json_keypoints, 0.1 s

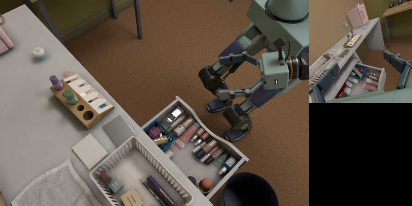R 382 143 356, 80 -48 -35, -56 -82 -16, 138. Base. Camera 717 458 921, -17 -47 -86, -92 38 -3
{"arm": {"points": [286.0, 200.6, 398.1, 426.3, 207.6, 368.3, 338.6, 78.5, 343.7]}, "base": [0.0, 0.0, 0.000]}

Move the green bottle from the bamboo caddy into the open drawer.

{"arm": {"points": [344.9, 184.2, 390.5, 481.8, 189.2, 347.0, 385.2, 68.0, 316.2]}}
